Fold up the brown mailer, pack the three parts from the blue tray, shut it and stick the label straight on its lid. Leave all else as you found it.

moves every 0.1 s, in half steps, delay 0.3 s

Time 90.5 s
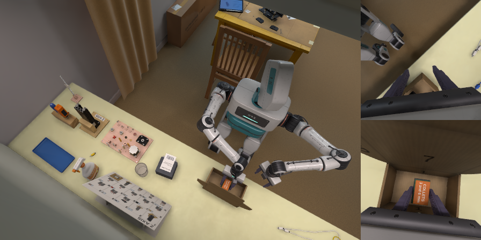C563 R578868315484595472413500549054e540784389 L629843322499600500541500409080e703765330

R498514500
hold
R498500502
hold
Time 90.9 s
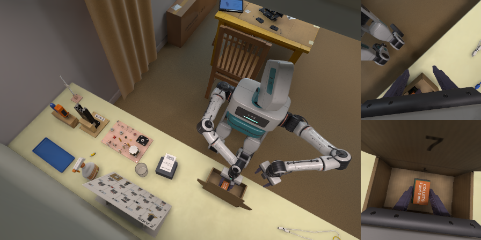C563 R577877315484595472413500549054e540790388 L629843322499600500541500409080e704765330

hold
hold
R500474500
R500446504500498500500 L500498496500502500500
R495420516504488502500 L495492484500510500500
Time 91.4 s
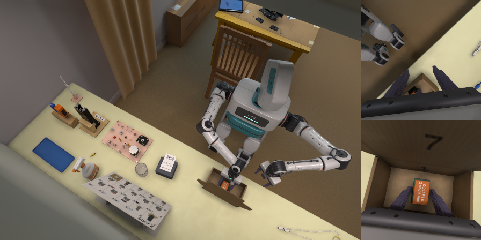C563 R577877315484595472413500549066e540791388 L629843322499600500541500409080e704765330

R484406531510476503487 L489484471500520500472
R471406558516456505500 L482476453500532498500
R456412578522436507500 L477470439500542498500
R440422577526424507500 L472466429502548500500
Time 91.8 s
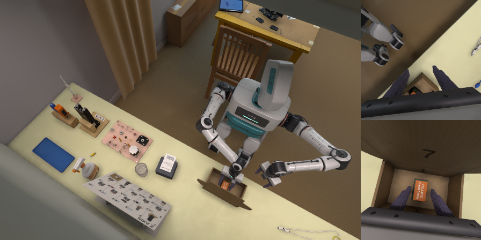C563 R577867317484595472411499546066e538785389 L629842320499600500538500408080e703765329

R427430562528418507500 L472462423500552500500e453496490
R414434536526418505500 L472464423500552500500e445494491
R402436511524420501500 L472464423500550500500e441498491
R397442491522422499500 L470468425500548500500e435502491
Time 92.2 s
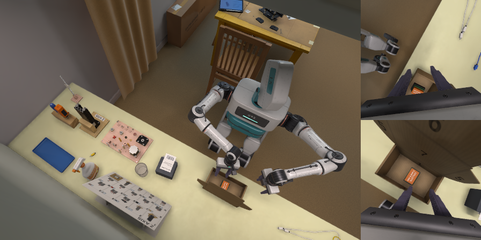C563 R567847331490597480400490503053e525774401 L624836308500600501509501400054e696766327

R397446479520424497500 L466474428500546500500e428506494
R410460470516434497500 L463484438498538500500e426508496
R430476463510448496500 L463496450498526500500e432512497
R448488459508460498500 L466504462498516500500e438514499
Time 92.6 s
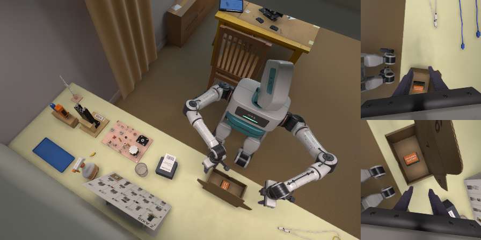C563 R546833334497600493418494444053e519773408 L618828291501600503471503404052e683765325

R472504455504478500500 L469512474498508500500e450514503
R492516460500492502500 L475512483
R499512478 L488508493
hold
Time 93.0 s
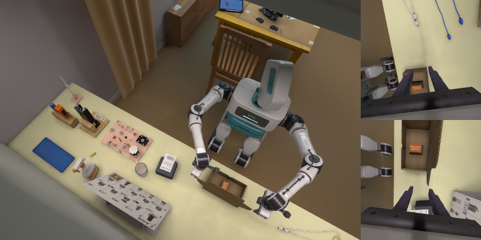C563 R530826327502600502447503415053e528774399 L610827280502600503451504413052e668768324

hold
hold
hold
hold
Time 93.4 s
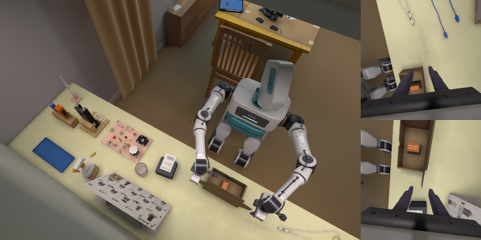C563 R529828322502600503450503413053e535776393 L607828278502600502450503413052e663770324

L500498500
hold
hold
R521520485500498500500 L479518513
R543538472498498500460 L461536524498498500460
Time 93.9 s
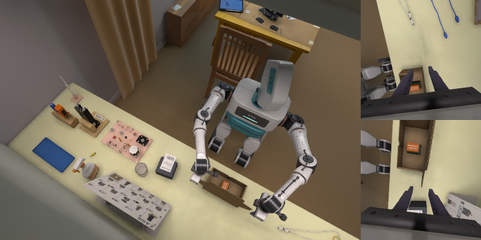C563 R529828322501600502450503413053e535776393 L607828277502600502450503413052e663770324

R543540474500498502460 L463538522498500500460
R527526485500500500460 L473526515500500502460
R514512491 L484512509
R504504498500500500460 L496504504500500500460
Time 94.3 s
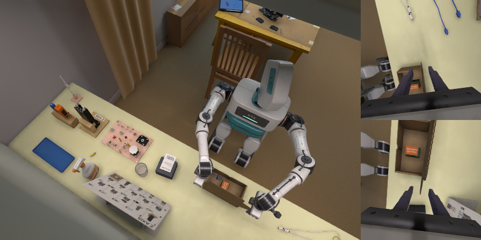C563 R535833318501600502451502413053e537778391 L602833280502600501451502413052e661771324

R502500500500500500477 L500500500500500500476
hold
hold
hold
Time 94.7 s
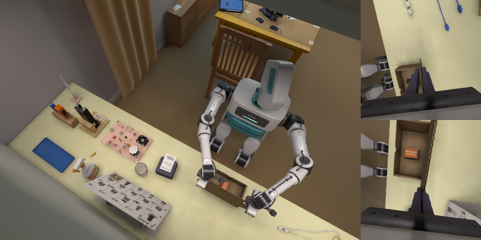C563 R538836317501600502451502413002e540780389 L599836282501600501451502413012e660773324

hold
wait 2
R506500510496538502500 L503500512496462502500e522484499
R511500519494578504500 L505500524494422504500e540474500
R515500523492598502500 L500502532494404506500e538474502
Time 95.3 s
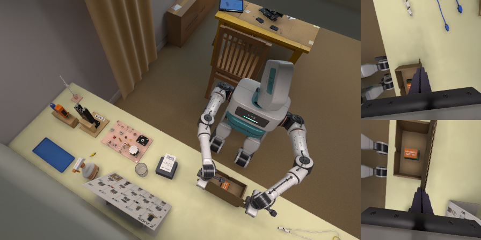C563 R538836317501600502451502413002e540779389 L599836282501600502451502413002e660773324

R517502521490606501500 L494502532494396506500e526476505
R517502517486608499500 L486504535495392510500e526474509
R519504513482608499500 L484506535493392514500e525472511
R518506509478604497500 L480506535493396518500e521470513
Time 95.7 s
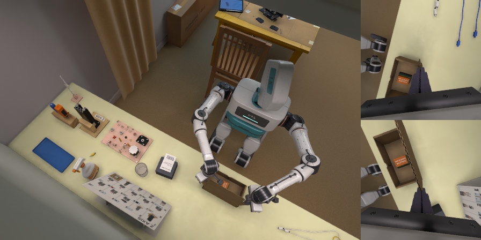C563 R540836321498600497411497454002e531777395 L600836287498600496506497400002e666768324

R516508509474600497500 L478508533491400524500e517468513
R513514513466572504500 L485514529481428527500
R509522524461534514500 L501522528469468528500
R508526532459510520500 L510526532461490526500e552488507
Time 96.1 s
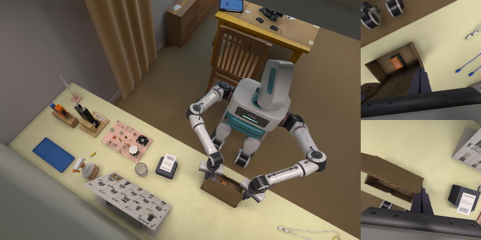C563 R544837323492599486405497531002e524774402 L595837294492599486576497435002e671762326

R504530532457504524500e476484541 L511530529459496524500e534500502
R501536528457504524500e491484522 L509536524457498524500
R501540528457502526500 L509540524457498524500
R501544526457500528500 L509544520457500524500
